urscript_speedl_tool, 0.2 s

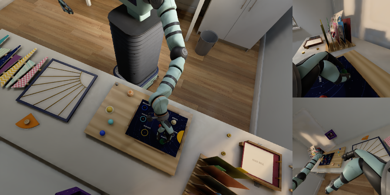R -323 478 741, 93 24 -27, -34 28 -90, 81, tips 13 -10 103, 18 89 104, 3 90 105. L 129 743 127, -28 81 -52, -88 0 47, 12, tips 17 -22 104, 14 -55 105, 5 -37 53. Base. Camera 807, 6 90 43, 100 -7 0

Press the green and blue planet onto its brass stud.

speedl(in_tool([0.000, -0.003, 0.000, 0.00, 0.00, 0.00]), a=5) # right
rq_move(0) # right
set_thumb([0.000, 0.000, 0.000]) # right
set_index([0.000, 0.000, 0.000]) # right
set_middle([0.000, 0.000, 0.000]) # right
speedl(in_tool([0.053, 0.171, -0.057, -0.16, 0.00, 0.22]), a=5) # left
rq_move(171) # left
set_thumb([-0.015, 0.052, 0.000]) # left
set_index([-0.007, -0.060, 0.000]) # left
set_middle([0.000, 0.005, 0.030]) # left
set_base([0.000, 0.000, 0.00])
